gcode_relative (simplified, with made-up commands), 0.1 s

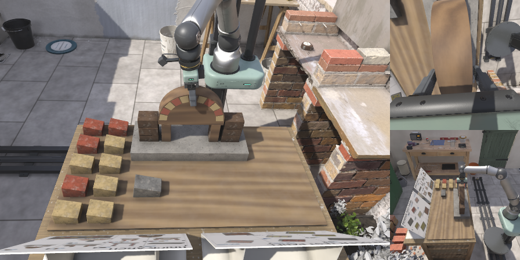R 575 -216 270, 0 13 -99, -100 0 0, 72. Base. Camera 1343 -287 858, -71 8 -70, 5 100 7

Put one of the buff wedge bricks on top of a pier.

G91 G1 X-0.1 Y-1.2 Z16.9 A-0.3 B0.1 C0.0 S71.9
